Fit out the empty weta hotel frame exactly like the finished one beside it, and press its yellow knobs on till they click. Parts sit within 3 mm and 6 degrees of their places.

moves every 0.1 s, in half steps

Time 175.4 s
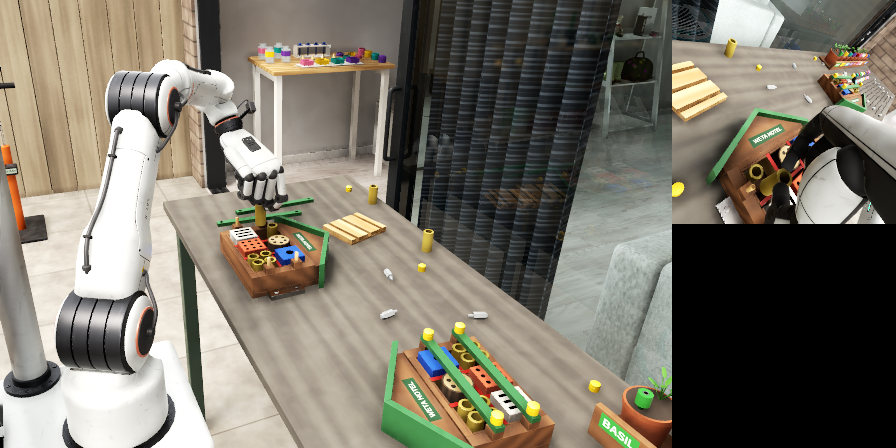C526 R462650575496600502581504441008t525545654i526585657m509564589r486561580l469560572e425565488

R498522496495500494500
R503518500
R506518499
R501522498
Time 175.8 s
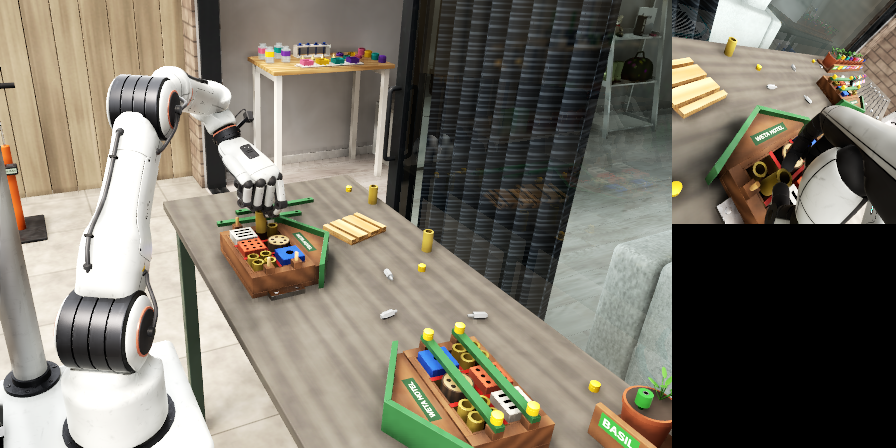C526 R462655575499600499581500441008t525545654i526585657m509564589r486561580l469560572e425567491

R498532499
R498540499
R498540499
R498530499
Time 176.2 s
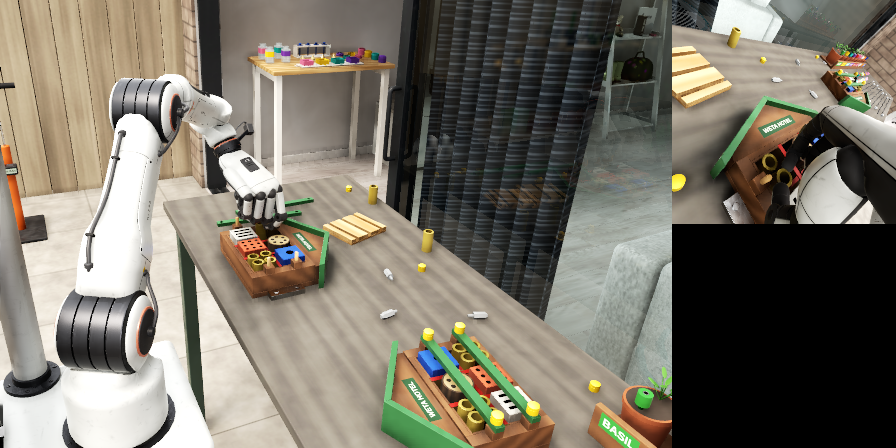C526 R462663575499600499581500441008t525545654i526585657m509564589r486561580l469560572e425568493

R500516497
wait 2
Rt500506498i501493497
Rt500502499i500497499
Rt500499500i500501500
Rt500499500
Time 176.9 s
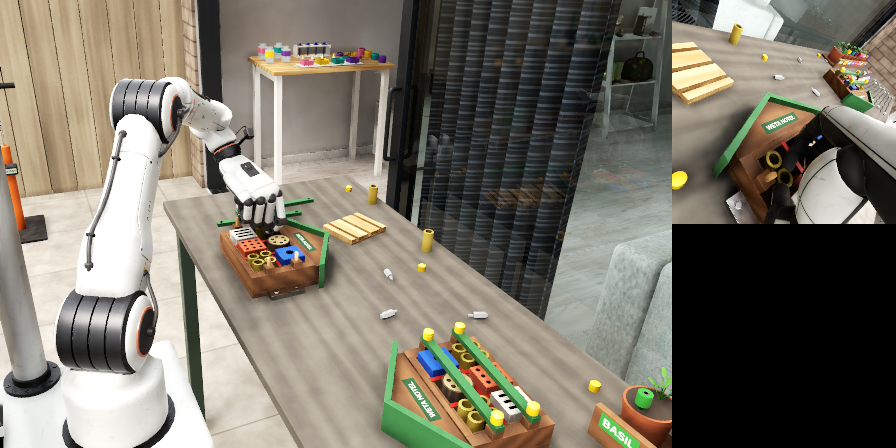C526 R462665575499600499581500441010t525544654i525587657m509564589r486561580l469560572e425569493

Rt500498500i500502500
R500500497t500498500i500502500
Rt500496500i500504500
Rt500497500m500500501r500500501l500500501
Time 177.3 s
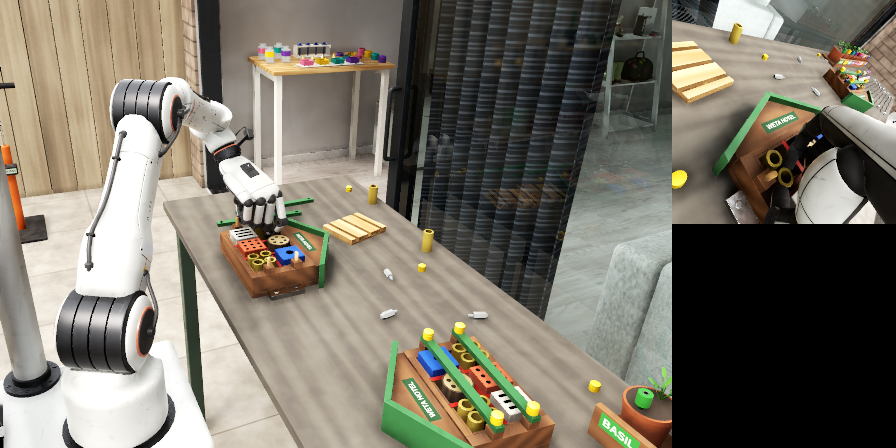C526 R462666575499600499581500441015t525541654i525590657m509564589r486561580l469560572e425569493

Rt500499501i499503500m500499507r500500504l500500504
Rm500497510r500496508l501497507
Rm500498511r500498505l502495506
Rm499500508r500496506l501497506
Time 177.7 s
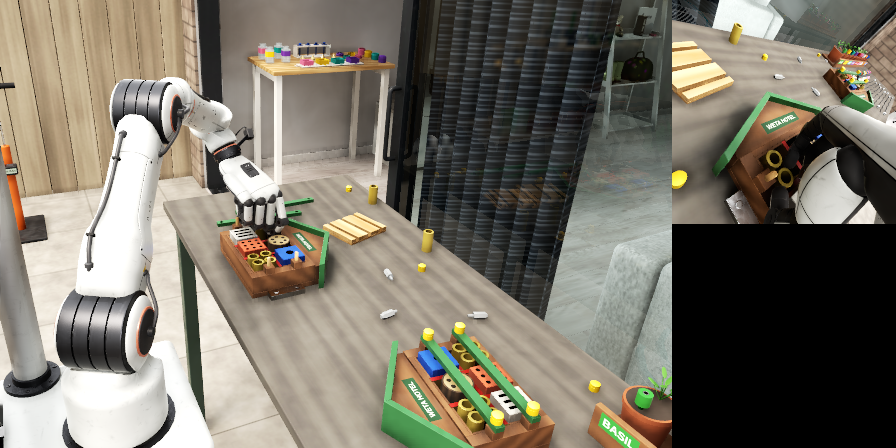C526 R462666575499600499581500441015t525541655i525592657m509561601r486558587l470556580e425569493

Rm499501505r500498505l501499505
Rm500500503
Rm500500502r500500503l500500502
Rr500501502l500500501
Rr500501502
hold
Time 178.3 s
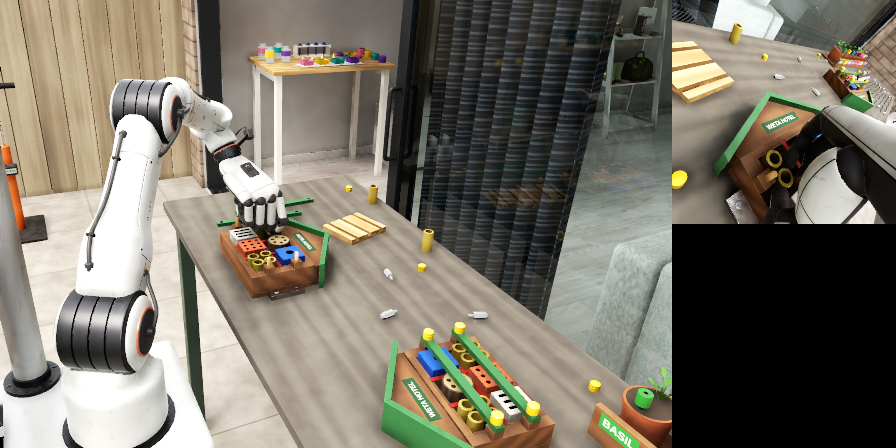C526 R462666575499600499581500441015t525541655i525592657m509562605r486557593l470555584e425569493

hold
hold
R502474497t499497500i499503500
R510450497
R537442500500498500500
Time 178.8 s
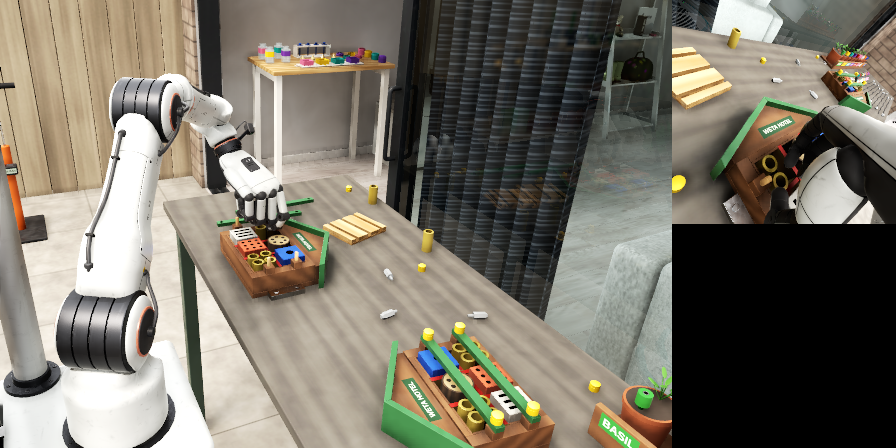C526 R463661575499600500581500441018t524539655i524595657m509562605r486557594l470555584e425568492

R566452501500492500500
R579472504500480500500
R580490502500468500500
R586502504501462498500
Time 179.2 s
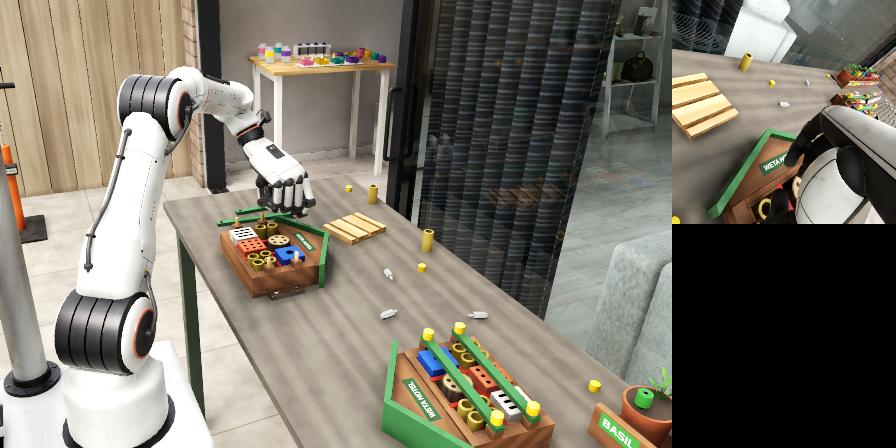C526 R478654576499600499588501453020t524538655i524595657m509562605r486557594l470555584e430566489

R596502504501462498500
R601502504501462498500
R601502504504462498500
R599500503504462498500
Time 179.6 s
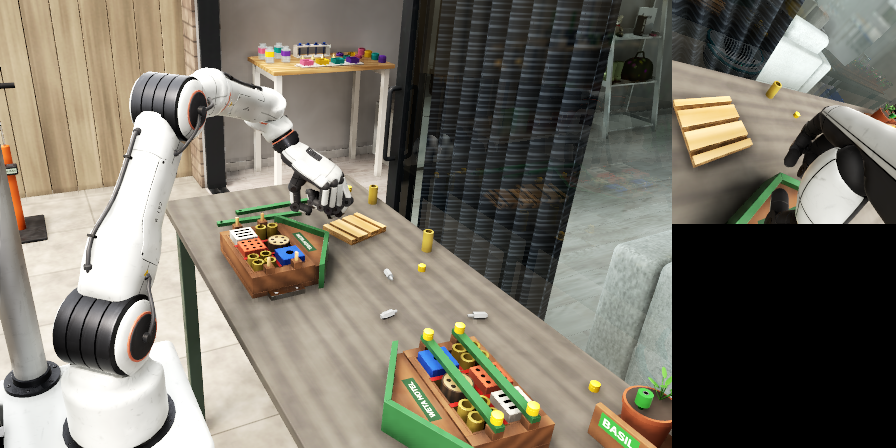C526 R500655578498600498598501480020t524538655i524595657m509562605r486557594l470555584e437564485

R599500503504462498500
R601502504504460498500
R600502506504462498500
R601500504504462498500
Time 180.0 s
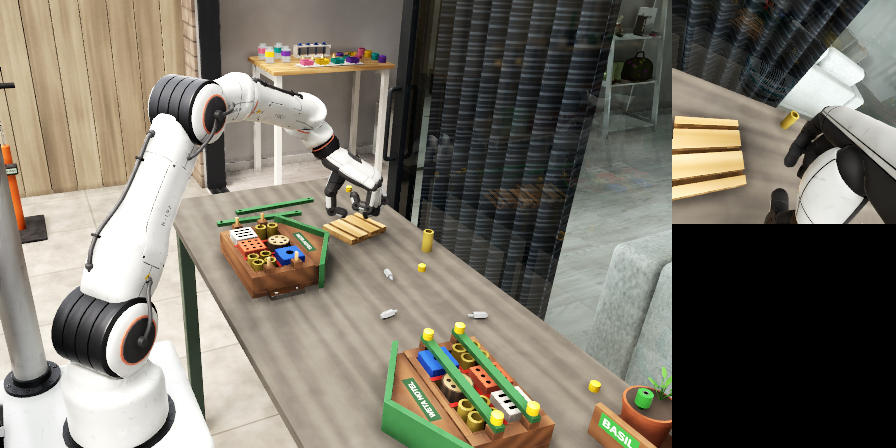C526 R522656580498600498600502509020t524538655i524595657m509562605r486557594l470555584e446565483

R601502504504462498500
R601502504504462498500
R599502503504462498500
R596500504505462496500
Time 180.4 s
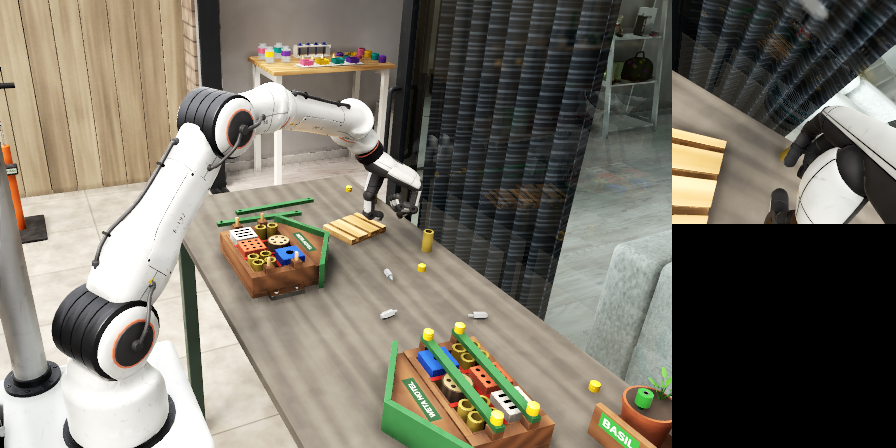C526 R543657581498600498593502538020t524538655i524595657m509562605r486557594l470555584e457570483

R594502504505464496500
R585506503504472498500
R573512502504480498500
R553522502
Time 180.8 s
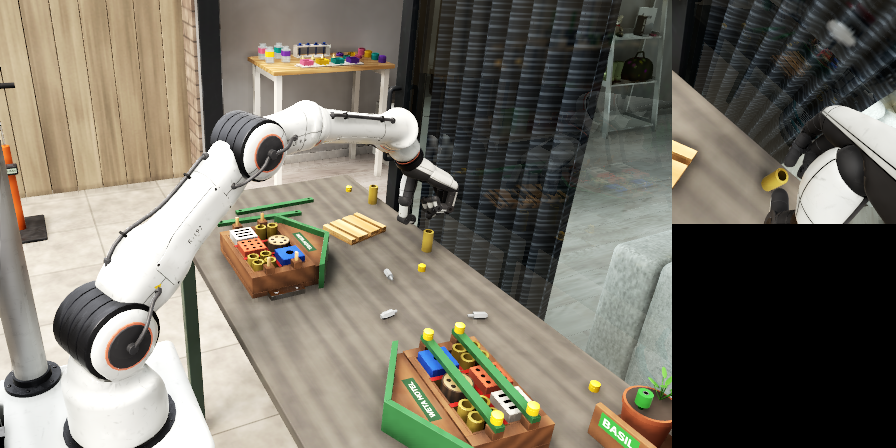C526 R562659583499600499582501557020t524538655i524595657m509562605r486557594l470555584e468580485

R532526501
R512518501503500500500
hold
R500498497
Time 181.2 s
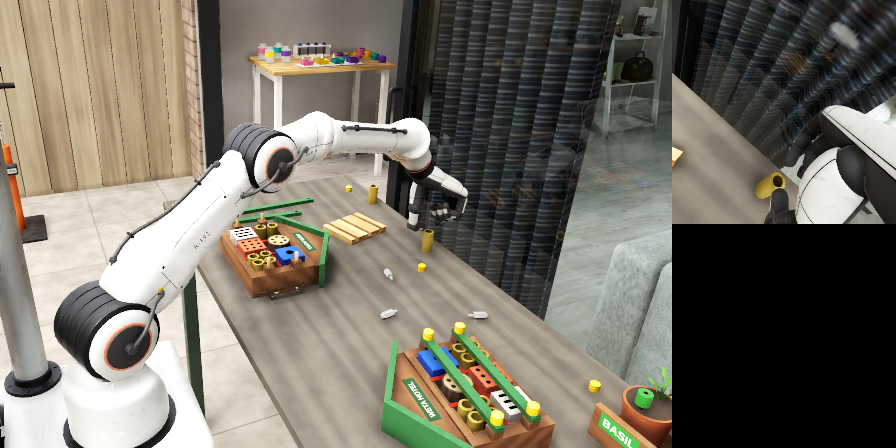C526 R566663583499600500581501558020t524538655i524596657m509562605r486557594l470555584e472584486

hold
R500500497
R501512498
R503524500
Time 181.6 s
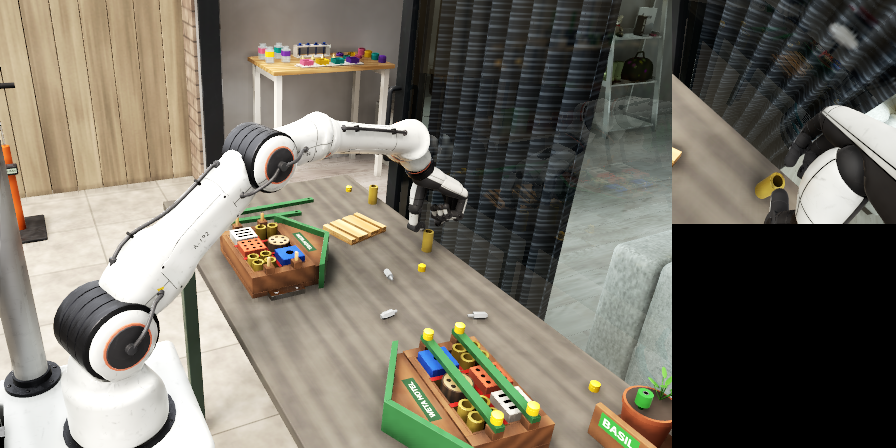C526 R567664583500600500581500558020t524538655i524596657m509562605r486557594l470555584e472584486

R503520500
R501504498501502498500
hold
R497496498
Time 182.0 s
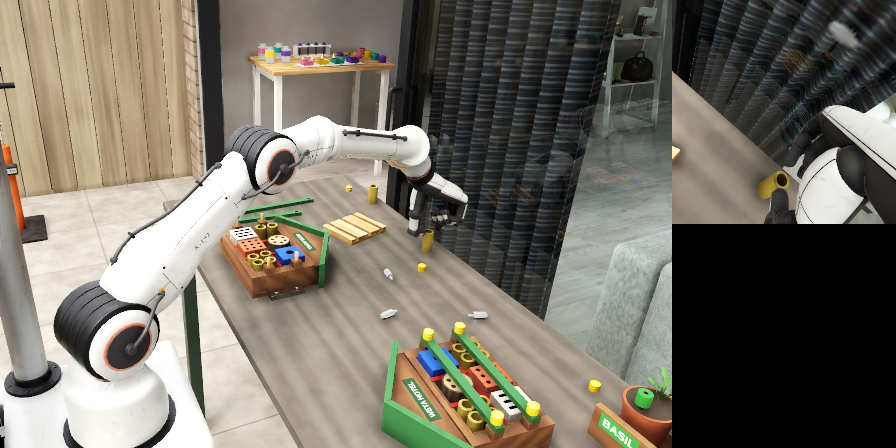C526 R567666583500600500582500557020t524538655i524596657m509562605r486557594l470555584e472585486

Rt501505500i501497500
Rt501507500i501494500
hold
Rt500502500i500494500
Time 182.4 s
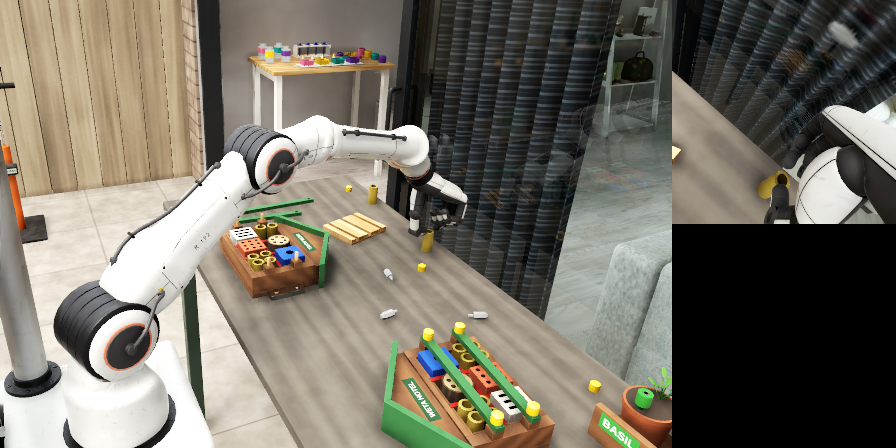C526 R567666584500600500582500557012t525543655i525592657m509562605r486557594l470555584e472585486

Ri500494500
Rt500501500i501494500
Rt500502500i501494499
Rt500504500i501494499
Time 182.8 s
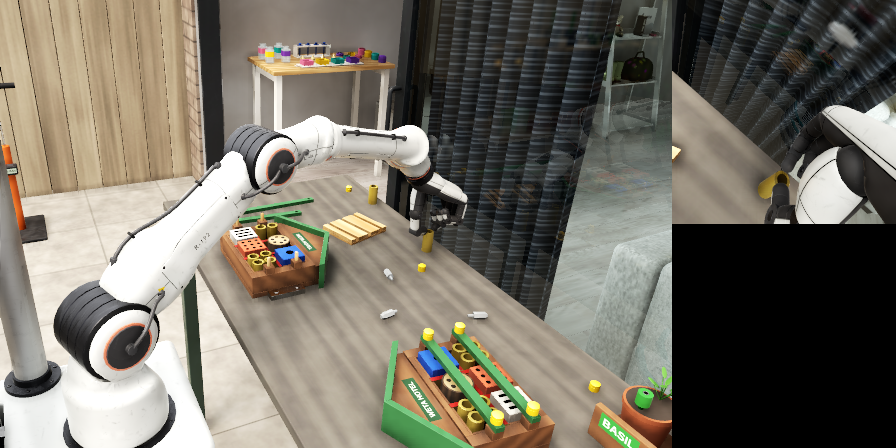C526 R567666583500600500582500557007t525545655i526585657m509562605r486557594l470555584e472585486

Rt500500499i500499499
Rt500503498i500496498m500500499r500500499l501500499
Rt500505497i501494496m500500495r500500496l501501496
Rt500507497i501493496
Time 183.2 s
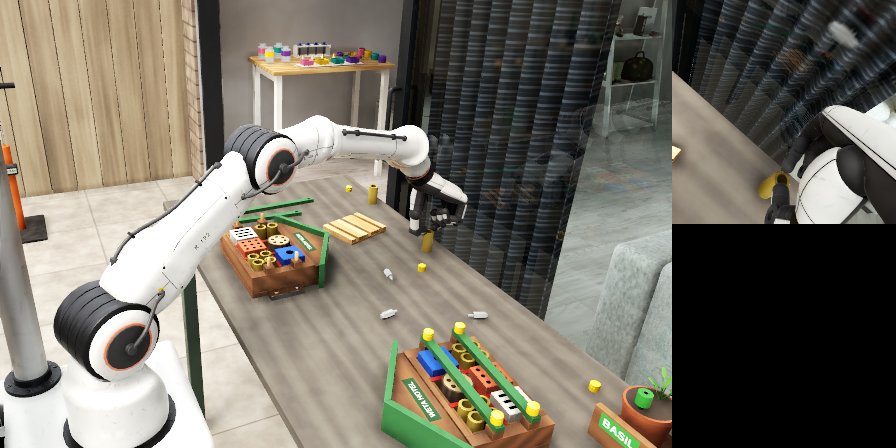C526 R567666583500600500582500557007t525545655i525584657m509562603r486557592l470556583e472585486

Rt500506498i501494497m500500495r500500496l501501496
Rt500504499i501496499m500500496r499500496l501501497
Rt500503499i501497499m500500496r499500496l500501497
Rm500500496r500501496l500500497
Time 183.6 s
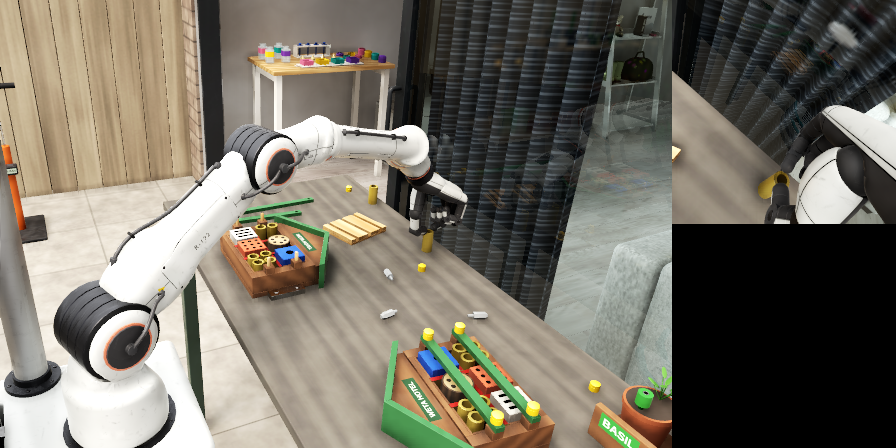C526 R567666583500600500582500557007t525545655i526584657m509562597r486557587l470557578e472585486

Ri500497498m500501496r500501497l500501497
R497496498r500502498
R485482497
R468468494
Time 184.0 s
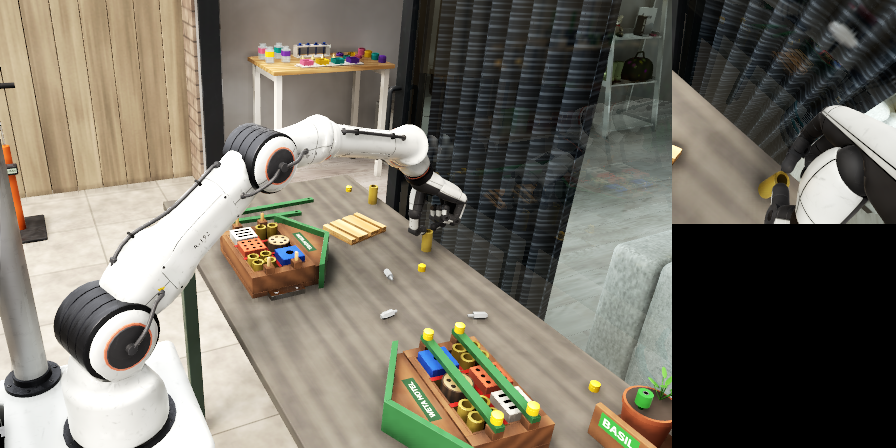C526 R566666583500600500582500557008t525545655i525584657m509563593r486559584l469558575e471584486

R437462491
R409466488500504500500
R395468488499506502500
R393470486499506502500t500504498i501496498r499501499
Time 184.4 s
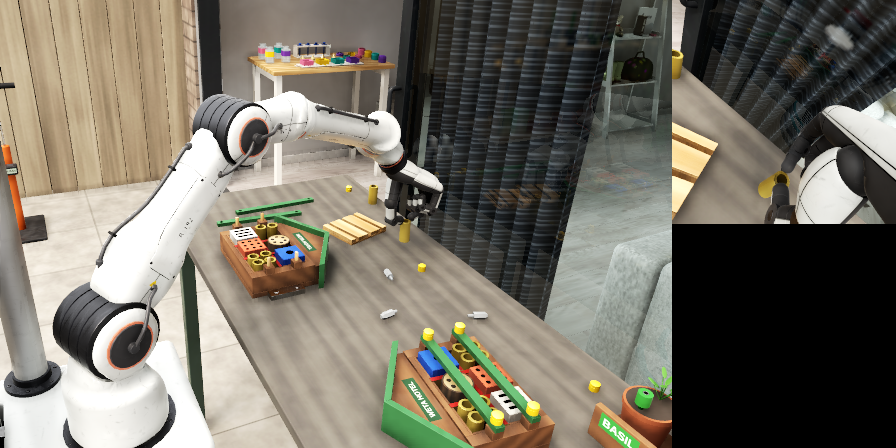C526 R549658581500600501583499555008t525545655i525584657m509563593r486559584l470558575e460570480

R393472486498504503500t500505498m500501498r499501497l500500498
R393472486498504503500i501495498m500501497l500501498
R393472486498506503500t500506497i501494497r500501497l500501498
R391472487498506503500t500507497m500500498
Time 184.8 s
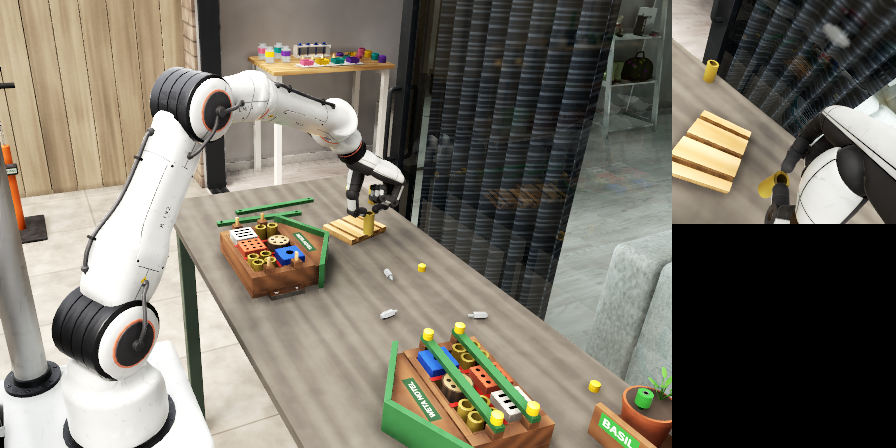C526 R526653578500600501586499552008t525545655i525584657m509564590r485560581l469559573e446559473

R392472488498506503500r500501499
R392472488499506504500r500501499
R392472485499504504500
R392472485498504503500
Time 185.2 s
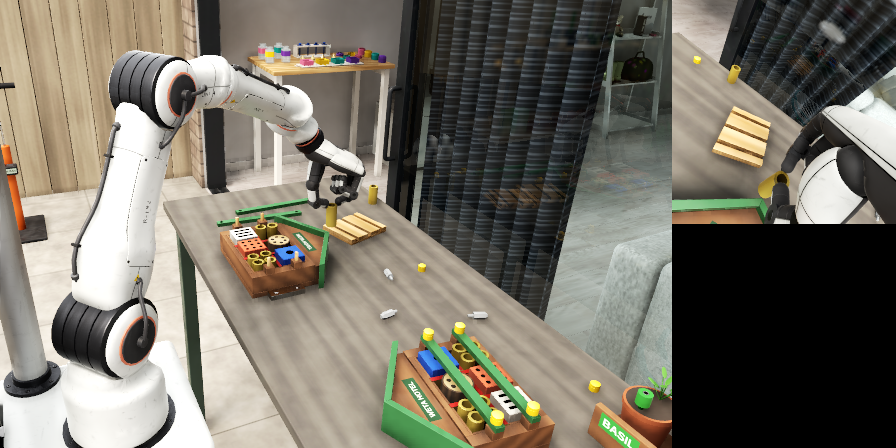C526 R503647576499600502588500548008t525545655i525584657m509564589r486561580l469559573e435552464

R392470488498506503500
R395474488498506503500
R398488487498504503500
R409504488
